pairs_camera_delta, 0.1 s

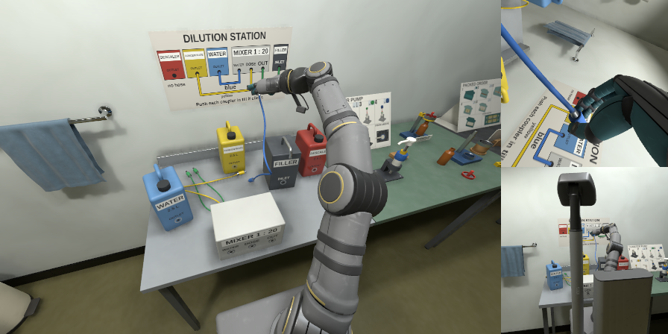R 23 -254 650, -29 -25 93, -96 8 -27, 13, tips 13 25 104, 20 49 106, 6 52 105. Base. Camera 659, 0 -76 -65

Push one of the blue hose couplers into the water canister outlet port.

position x=-1 y=+0 z=+0 rotation rx=+0.0 ry=+0.1 rz=+0.0 grip=-13 thumb thumb_x=+2 thumb_y=+14 thumb_z=-4 index index_x=-2 index_y=-12 index_z=-4 middle middle_x=+0 middle_y=-2 middle_z=+0 | base forward=+0 left=+0 turn_left=+0.0
